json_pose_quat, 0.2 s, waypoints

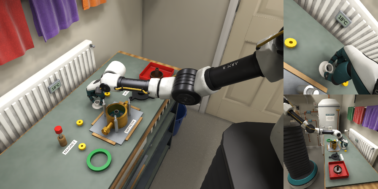R 580 -480 42, 0 0 -100, 94 -35 0, 13, tips 15 26 124, 16 65 125, 7 44 72, -10 40 64, -21 39 57. Base. Camera 336 234 756, 3 -74 -67, -100 -6 2
{"arm": {"position": [0.580, -0.480, 0.042], "rotation": [0.001, -0.820, -0.572, 0.000], "gripper": 0.013, "thumb": [0.015, 0.026, 0.124], "index": [0.016, 0.065, 0.125], "middle": [0.007, 0.044, 0.072], "ring": [-0.010, 0.040, 0.064], "little": [-0.021, 0.039, 0.057]}, "base": [0.000, 0.000, 0.000]}

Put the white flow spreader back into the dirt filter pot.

{"arm": {"position": [0.579, -0.480, 0.054], "gripper": 0.000, "thumb": [0.016, 0.040, 0.120], "index": [0.017, 0.052, 0.121], "middle": [0.007, 0.044, 0.069], "ring": [-0.010, 0.040, 0.061], "little": [-0.020, 0.040, 0.054]}}
